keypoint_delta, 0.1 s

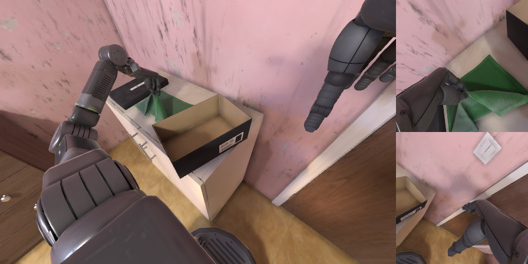R 167 141 166, 0 100 0, 68 0 73, 96, tips 15 -12 123, 21 106 124, 4 106 125, -13 107 122, -28 104 102. L -240 377 580, -4 100 -4, -67 -6 -74, 0, tips 16 -40 126, 22 -53 127, 6 -50 126, -12 -47 122, -27 -49 109. Camera 484, -8 76 65, 99 11 0

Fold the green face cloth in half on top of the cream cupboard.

R500500500501500500501500501 L530511532479494478479499478t505456474i496526487m499513493r500500500l499500500
